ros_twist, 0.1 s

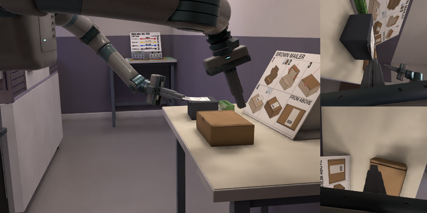R 691 2 131, 34 1 -94, -94 -4 -34, 0. L 554 390 85, 69 -71 -13, 19 0 98, 0. Base. Camera 375 -1050 350, 6 98 -20, 100 -7 -2

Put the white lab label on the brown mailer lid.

right_twist: {linear: {x: -0.003, y: 0.000, z: 0.002}, angular: {x: 0.00, y: 0.00, z: 0.00}}
right_gripper: {position: 0.000}
left_twist: {linear: {x: -0.038, y: -0.045, z: 0.127}, angular: {x: 0.00, y: 0.00, z: 0.00}}
left_gripper: {position: 0.000}
cmd_vel: {linear: {x: 0.000, y: 0.000}, angular: {z: 0.00}}
